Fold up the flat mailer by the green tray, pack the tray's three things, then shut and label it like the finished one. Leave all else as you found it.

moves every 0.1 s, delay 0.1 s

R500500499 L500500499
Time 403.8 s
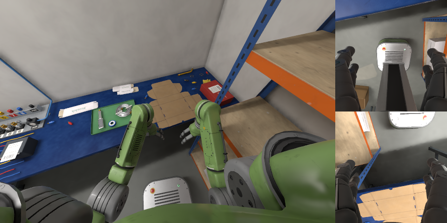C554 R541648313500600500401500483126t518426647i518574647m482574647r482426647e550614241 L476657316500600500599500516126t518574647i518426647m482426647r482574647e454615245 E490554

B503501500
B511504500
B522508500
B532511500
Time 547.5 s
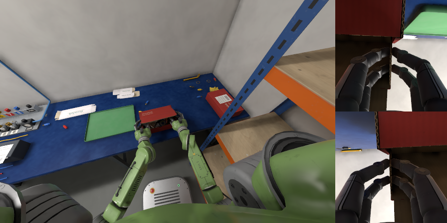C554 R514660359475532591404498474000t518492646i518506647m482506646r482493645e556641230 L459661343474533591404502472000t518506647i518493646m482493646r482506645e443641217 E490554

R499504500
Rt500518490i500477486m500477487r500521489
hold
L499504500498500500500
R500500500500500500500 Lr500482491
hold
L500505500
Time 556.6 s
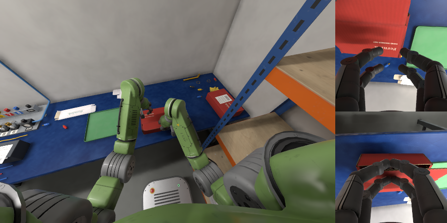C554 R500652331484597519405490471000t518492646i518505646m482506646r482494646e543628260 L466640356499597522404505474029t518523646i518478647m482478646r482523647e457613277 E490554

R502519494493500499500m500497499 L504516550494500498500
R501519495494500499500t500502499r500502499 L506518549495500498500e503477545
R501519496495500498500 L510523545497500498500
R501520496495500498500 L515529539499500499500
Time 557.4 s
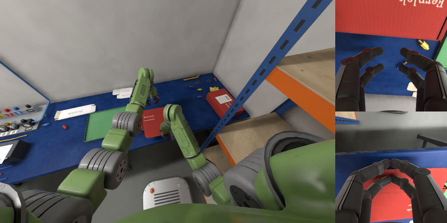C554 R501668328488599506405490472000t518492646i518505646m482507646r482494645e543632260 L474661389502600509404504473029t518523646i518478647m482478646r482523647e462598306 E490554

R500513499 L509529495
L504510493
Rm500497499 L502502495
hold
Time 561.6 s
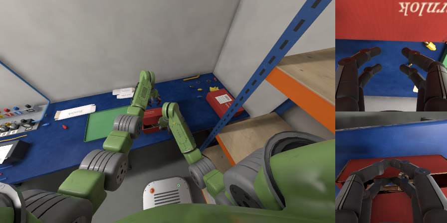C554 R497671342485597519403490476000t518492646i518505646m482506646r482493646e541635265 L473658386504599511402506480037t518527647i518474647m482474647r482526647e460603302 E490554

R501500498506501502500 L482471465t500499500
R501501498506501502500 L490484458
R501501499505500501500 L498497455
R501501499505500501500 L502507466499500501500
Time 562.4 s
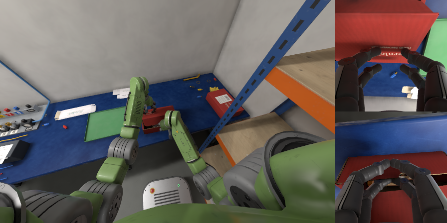C554 R497672342482593533404490475000t518492646i518505646m482507646r482494646e545638258 L469654364502599512402505480035t518525646i518474647m482474647r482526647e458615284 E490554

R501490493505501501500 L501515491
R503490489506500501500 L501513492
R506490485 L501513493
R516486485497500499500 L501513494t501502500
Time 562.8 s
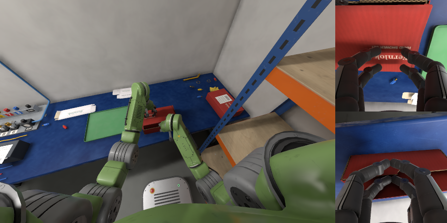C554 R498668338481590539404491475000t518492646i518505646m482507646r482493646e547638253 L470660361503599511402505480035t518525647i518474647m482474647r482526647e458619280 E490554

R528482489490500498500 L501512495
R535484503487500498500m500496499 L500512497t501502500
R538487518488500497500 L500511498
R539489527489500497500 L500509498
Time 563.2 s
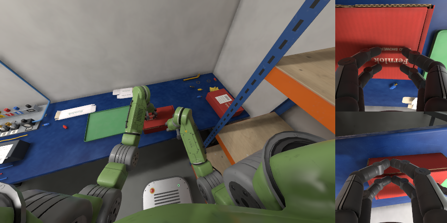C554 R511662337483595527403490476000t518492646i518505646m482507646r482493646e547635254 L470665360503599511402505480036t519526646i518474647m482474647r482526647e458621279 E490554

R539489528489500497500m500496498 L500507498
R539489527490500497500 L500505498
R536490525491500498500 L500503498t500502502
R522493516494500498500e503481522 L500494500t500502502e499503499
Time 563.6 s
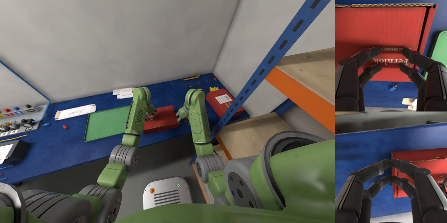C554 R530657350486599510403489478000t518492646i518505646m482506646r482493646e546625274 L470666360502599511402504480036t519526646i518474647m482474647r482526647e458622278 E490554

R508497505 L498483501
L488475498t499500500
L479473492t500499499
L475474490
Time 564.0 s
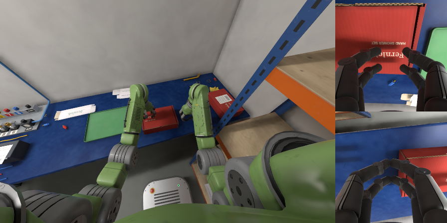C554 R532657351488599508403490478000t518492646i518505646m482506646r482493646e546623275 L465658358503599511402505480037t518527647i518474647m482474647r482526647e456620278 E490554

L477477492t500499499
L486486496
L495495499
Le499492497
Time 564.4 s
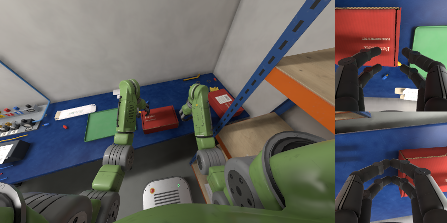C554 R532657351488599508403490478000t518492646i518505646m482506646r482493646e546623275 L459652357503599511402505480036t518526646i518474647m482474647r482526647e454618278 E490554

R500499499e500501501 Le500492498
Re500501502 L500499498
hold
E502500
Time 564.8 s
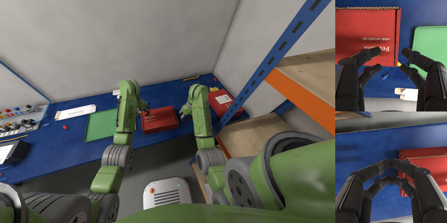C554 R532657351488599508403490478000t518492646i518505646m482506646r482493646e546624275 L459652356503599511402505480036t518526646i518474647m482474647r482526647e453616277 E490554

E519500
E546500
E571500
E578500
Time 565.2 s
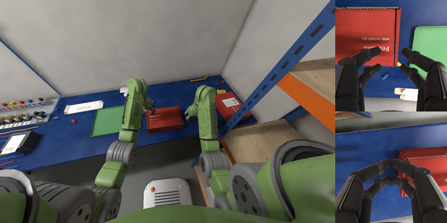C554 R545657347489599509401490489000t518492646i518505646m482506646r482493646e551624270 L473652360504599511401505491036t518526646i518474647m482474647r482526647e459616282 E497554

E561500
hold
hold
hold
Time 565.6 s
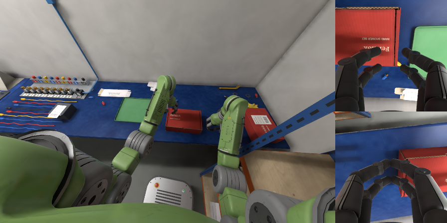C554 R572657333491599512401490513000t518492646i518505646m482506646r482493646e559624257 L506652364507599509401505515036t518526646i518474647m482474647r482526647e473616291 E511554

Rt500503499r500503499
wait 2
Rm500497499
B500501500
Rt500502499 B500505501
Rm500497498 B500510502
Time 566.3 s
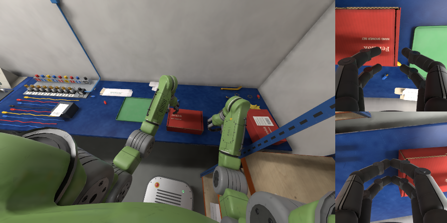C554 R573657333491599512402490514000t518493646i518505646m482506646r482493646e558624256 L507652363507599509401505516036t518526646i518474647m482474647r482526647e472616291 E511554

B500515503
B500520503
B500525504
B500530505
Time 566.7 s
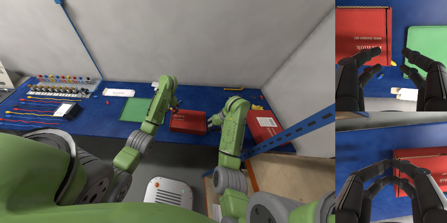C554 R573657333491599512402490514000t518492646i518505646m482507646r482493646e557624257 L506652364506599509401505516036t518526646i518474647m482474647r482526647e471616292 E511554

B499534506
B499538507
Rm500496499 B499543508
B500546508
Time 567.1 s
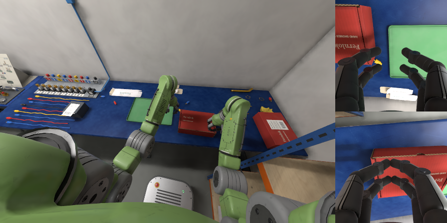C554 R573657333491599512402490514000t518492646i518505646m482507646r482493646e556624257 L507652364506599509401505516036t518526646i518474647m482474647r482526647e470616292 E511554

B500550509
B499553510
B499557510
B499559510
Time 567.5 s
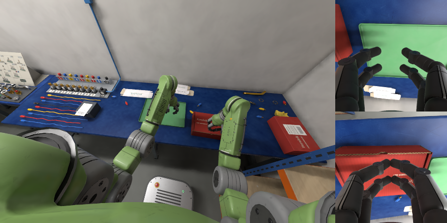C554 R573657333491599512402490514000t518492646i518505646m482506646r482493646e559624256 L507652363506599509401505516036t518526646i518474647m482474647r482526647e473616291 E511554

B499562511
B499564512
B499567512
B499568512
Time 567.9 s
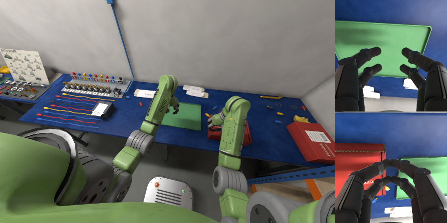C554 R573657333491599512402490514000t518492646i518505646m482506646r482493646e555624257 L507652363507599509401505516036t518526646i518474647m482474647r482526647e469616292 E511554

B499569512
B499570513
B499571513
B499570513
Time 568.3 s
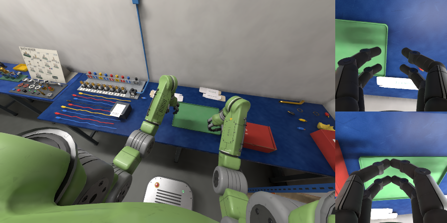C554 R573657333491599512402490514000t518492646i518505646m482506646r482493646e555624257 L507652363507599509401505516036t518526646i518474647m482474647r482526647e469616292 E511554

B499570512
B499570512
B499569512
B499567512
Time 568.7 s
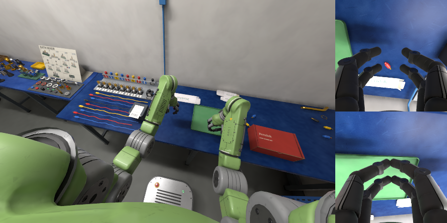C554 R573657333491599512402490514000t518492646i518505646m482506646r482493646e559624256 L507652363507599509401505516036t518526646i518474647m482474647r482526647e473616291 E511554

B499566512
B499564512
B499562511
B499559510
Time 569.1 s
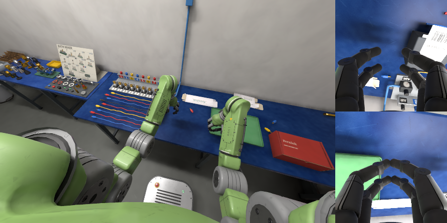C554 R573657333492599512402490514000t518492646i518505646m482506646r482493646e560624256 L507652363507599509401505516036t518526646i518474647m482474647r482526647e474616291 E511554

B499556510
B500553510
B500550509
B499546508
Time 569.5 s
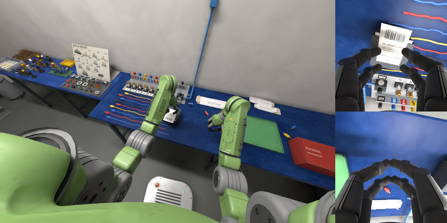C554 R573657333492599512401490514000t518492646i518505646m482506646r482493646e557624257 L507652363507599509401505516036t518526646i518474647m482474647r482526647e471616292 E511554

B499542507
B500537507
B500533506
B500529505
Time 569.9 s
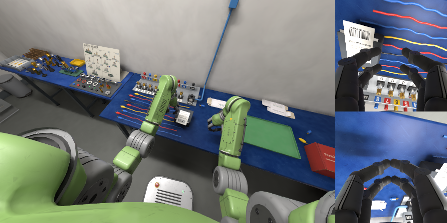C554 R573657333492599512401490514000t518492646i518505646m482506646r482493646e560624256 L507652363507599509401505516036t518526646i518474647m482474647r482526647e474616291 E511554

B500524504
B500519504
B499514503
B500510501
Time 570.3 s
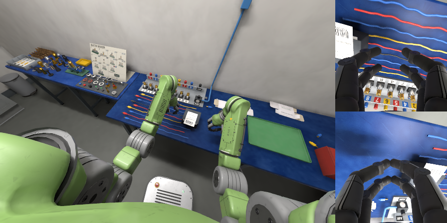C554 R573657333492599512401490514000t518492646i518505646m482506646r482493646e560624256 L507652363507599509401505516036t518526646i518474647m482474647r482526647e474616291 E511554

hold
hold
hold
hold
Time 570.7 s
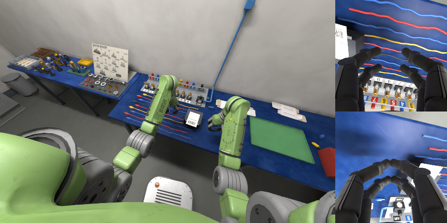C554 R573657333492599512401490514000t518492646i518505646m482506646r482493646e560624256 L507652363507599509401505516036t518526646i518474647m482474647r482526647e474616291 E511554

hold
hold
R485498498504491491500
R472498498508482482500t500499499i500500499m500500499r500500499
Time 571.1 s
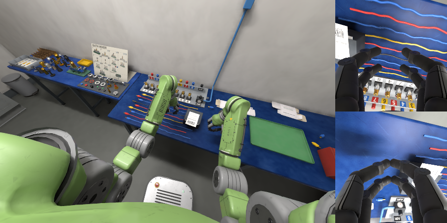C554 R573657333493599512401491512000t518492646i518505646m482506646r482493646e558624255 L507652363507599509401505516036t518526646i518474647m482474647r482526647e473616291 E511554

R467498497510479479500t500490501i500511501m500511501r500489501
R468498497510479479500t500482501i500521501m500520501r500480501
R468499496510479479500t500482501i500521501m500520501r500480501
R469499497510479480500t500489500r500487500
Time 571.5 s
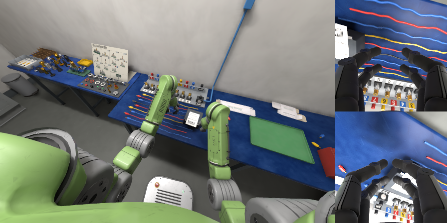C554 R560656333518594528404523482022t518480647i518518647m482518647r482481647e552630243 L507652364507599509401505516036t518526646i518474647m482474647r482526647e474616291 E511554

R469499497510479480500i500506500m500506500r500495500
R470500497510479480500
R471501497509479480500t500501500m500500499
R472504498509479480500m500499500
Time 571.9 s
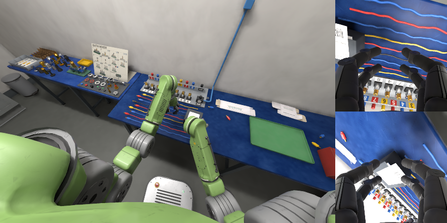C554 R548656332532582547423551463039t518472646i518527647m482527647r482473647e552632235 L507652364507599509401505516036t518526646i518474647m482474647r482526647e473616291 E511554

R477510499510480480500r500501500
R483518501510479479500t500501500i500499500
R493531505510479479500m500499500
R500539506509480481500
